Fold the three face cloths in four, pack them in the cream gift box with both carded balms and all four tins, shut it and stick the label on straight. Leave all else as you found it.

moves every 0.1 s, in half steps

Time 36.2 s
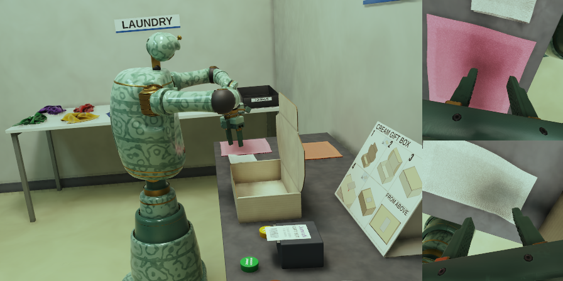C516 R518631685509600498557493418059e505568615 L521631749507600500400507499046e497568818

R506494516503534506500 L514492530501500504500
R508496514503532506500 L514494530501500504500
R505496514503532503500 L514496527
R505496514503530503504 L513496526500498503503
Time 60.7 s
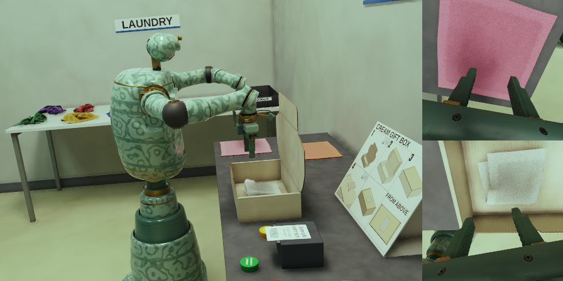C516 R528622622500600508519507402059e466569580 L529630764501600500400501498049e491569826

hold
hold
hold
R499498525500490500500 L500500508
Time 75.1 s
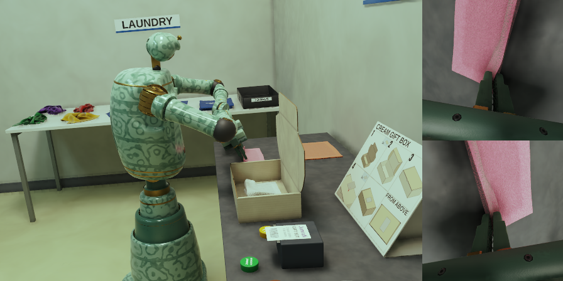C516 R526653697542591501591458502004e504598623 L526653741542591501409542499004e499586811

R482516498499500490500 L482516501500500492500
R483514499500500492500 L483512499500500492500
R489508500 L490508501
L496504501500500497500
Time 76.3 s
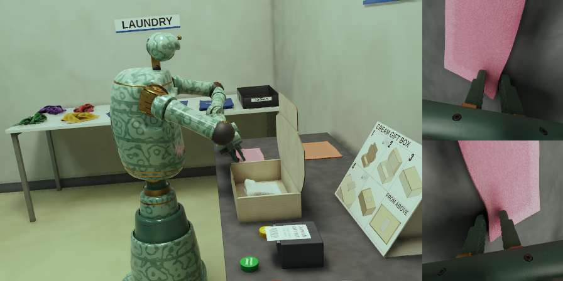C516 R523655696547588501588453502022e503600623 L522655742547588501412547499022e499589811

hold
R484482501500500497507 L483482499500500500507e506484497
R472464502500502500512 L470464500500500500510
R476456503503508506500 L474458502500500506500
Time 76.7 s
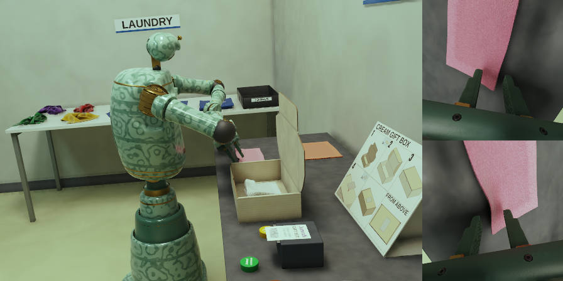C516 R519650697546589501589453501034e504599624 L518651742546589501411546499032e500586811

R490460504505514512505 L490464509501500513500
R501462507507518513500 L502464517499500517500
R504462510506522516505 L506464524501498518505
R504460513508524517500 L506464533499498520500
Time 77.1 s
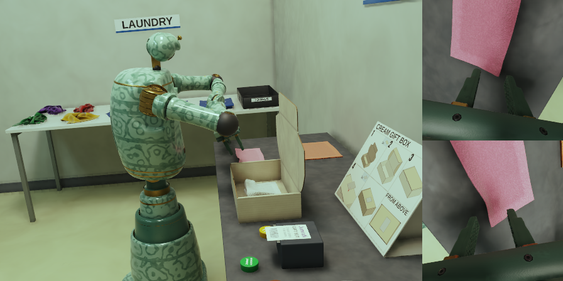C516 R519642698537593500592463486044e507592626 L518643746535594501406535498037e498579815

R505462514508524517506 L508468539499500520503
R506466516509526519500 L510474540499500520500
R506472516508528517500 L511480539499500520500
R506478516507530513500 L510486537498500515500
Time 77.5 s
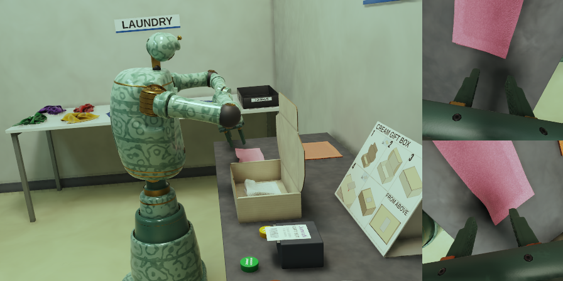C516 R521636702525597499591476466050e510585629 L521638754521598500402521498040e494574823

R505482514505534509503 L510488537498500510500
R505484514505536506500 L510492537501500507500
R506484516505538506500 L511492536501500507503
R508486514505538506500e508484520 L513492537500500506500
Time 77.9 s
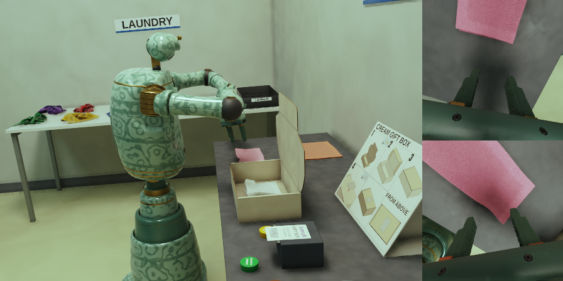C516 R522632705519598497579483442053e512579633 L523637762516599500401516498043e489573828

R506486516504538507504e508482523 L513494537500500506504
R505488517504538507500e506482521 L510496537500500506500
R505486517505538506500e505480520 L511494536500500506500
R504490516505538506500e503484519 L510496534501500507500
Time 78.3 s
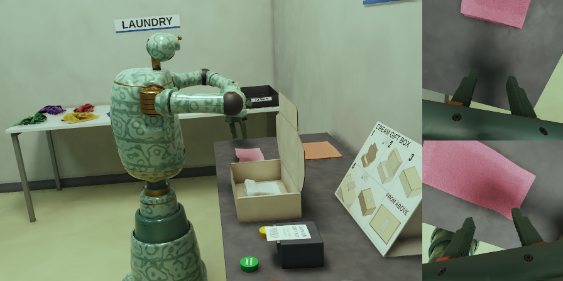C516 R523630708513599496560489421057e513576637 L526636770511599500401511498044e485572832

R506490516504536504504e503484519 L510496534501500507500
R505492517503534506500 L510496532500500506500
R504492516504532507500 L509496530500500506503
R504492516505532506500 L507496529
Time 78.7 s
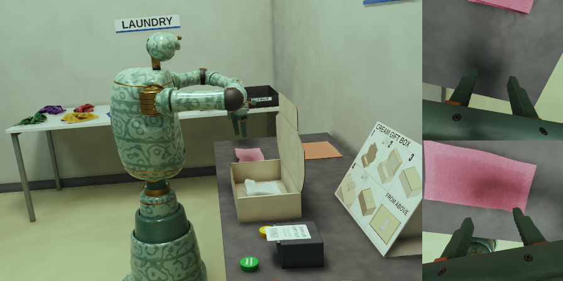C516 R525628712507600496539493408061e514572641 L528635777506600500400506498047e482572834

R502494514504530504500 L507496529501500504500
R502496514504530504500 L506498527500500506500
R502496514504528504504 L506498524
R502498514504526504500 L506498521500500503500
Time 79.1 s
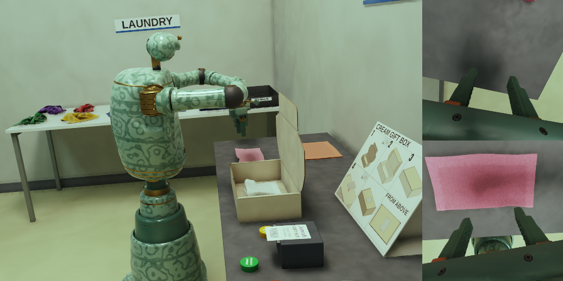C516 R525627715503600498519497402065e514570644 L529635782503600500400503498047e480572836

R501498513501524504500 L506498521501500504503
R501498513501524504500 L506500521501498504500
R501498513503522503500 L505500520501500504500
L502498511500500503500
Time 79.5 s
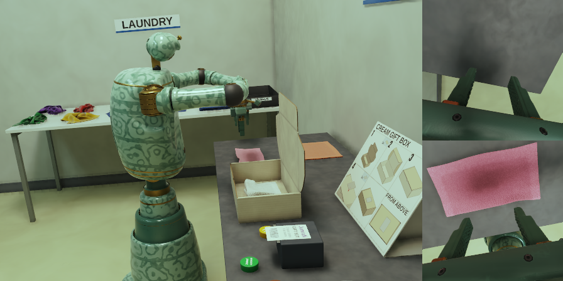C516 R526627718500600499502499400065e515569646 L531635786500600500400500498050e479572836

R500498500501504501500 L500498503
hold
hold
hold
hold
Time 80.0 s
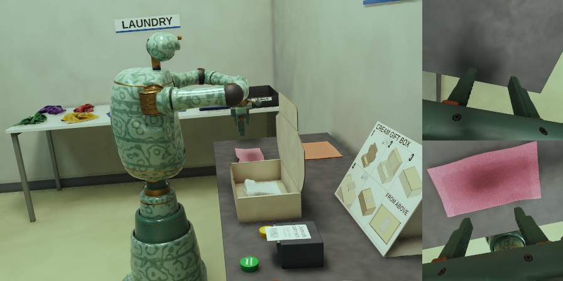C516 R526627718500600499502499400065e515569646 L531635787500600500400500498050e479571836

R499522501e500524500
R497548503
R494566503501500499500
R494572503501500499497
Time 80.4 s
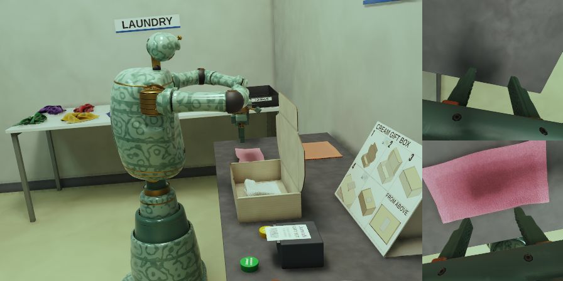C516 R526638718500600500502500400065e515575647 L531635787500600500400500498050e479572836

R494576503
R496574504
R496566504
R494556503
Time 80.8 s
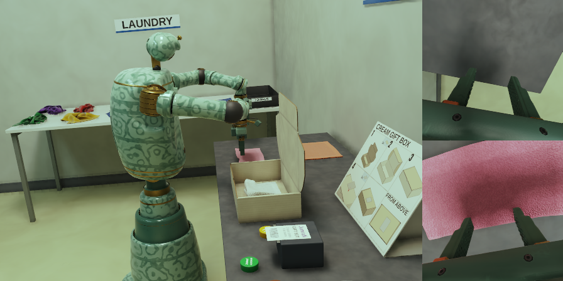C516 R525653719500600500502500400062e513586648 L531635786500600500400500498050e479572836

R496532501
hold
hold
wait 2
R499502499
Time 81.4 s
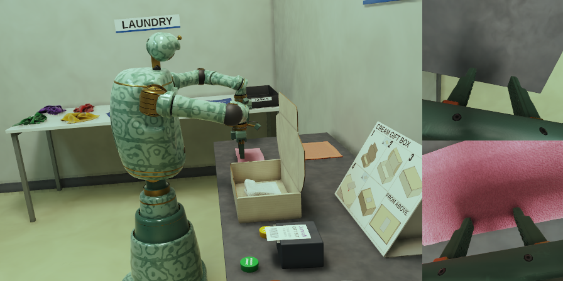C516 R525655719500600500502500400062e513588648 L531635786500600500400500498050e479572836

R499504499
R500506500
R500506500
R499506499
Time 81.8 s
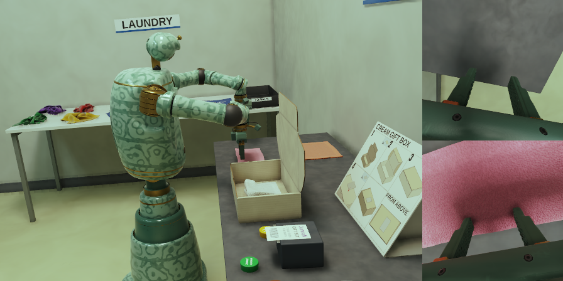C516 R525657719500600500502500400062e513589648 L531635786500600500400500498050e479572836

R499506499
R499506499
R499506501
hold
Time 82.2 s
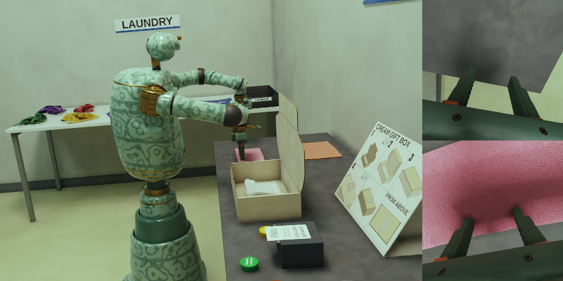C516 R525657719500600500502500400062e512590648 L531635786500600500400500498050e479571836

hold
R499504499
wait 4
R499506499500500500492
hold
hold
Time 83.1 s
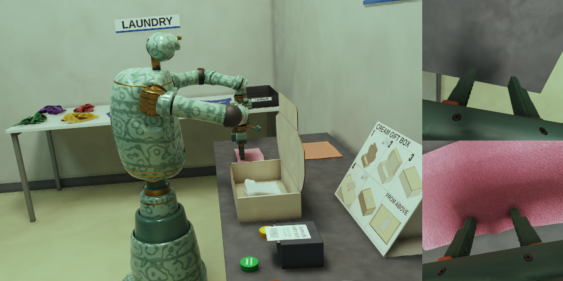C516 R525658719500600500502500400055e512590648 L531635786500600500400500498050e479572836

hold
R499504499500500500494
hold
R497506500500500500494
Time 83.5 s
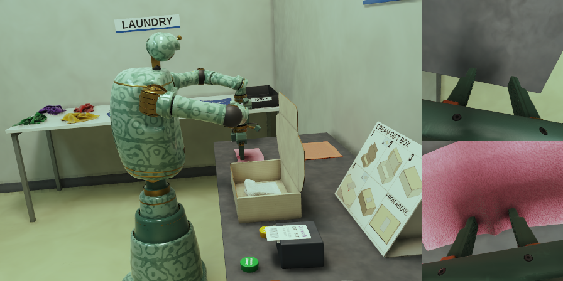C516 R525658719501600500502500400043e512590648 L531635786500600500400500498050e479572836

hold
R497506500500500500493
hold
R500506500500500500494
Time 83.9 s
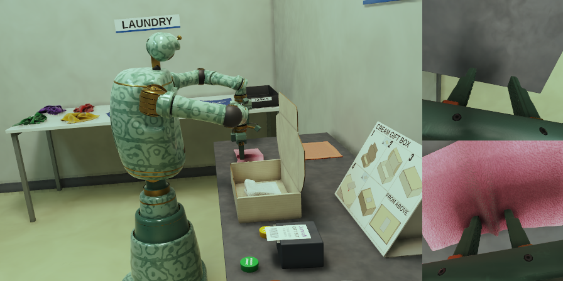C516 R525658719501600500502500400031e512590648 L531635786500600500400500498050e479572836

hold
R499504499499500501493
hold
R499506499500502500493
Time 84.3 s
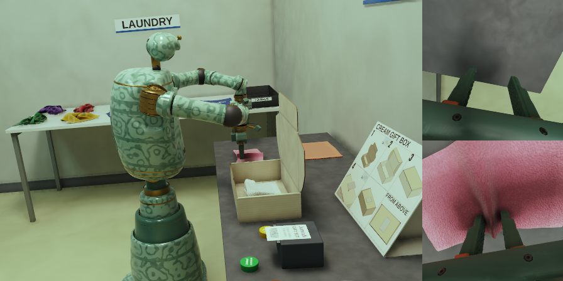C516 R525657719500600500502500400020e512590648 L531635787500600500400500498050e479572836

hold
R499508499500500500490
R499506499500500500490
R500506500500500500494
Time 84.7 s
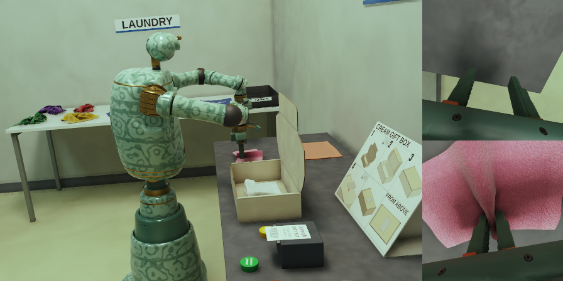C516 R525657719501600501502501400010e512590648 L531635786500600500400500498050e479572836

R500506500499500501494
R499506499499500501495
R499506499500500500495
R499506499500500500495
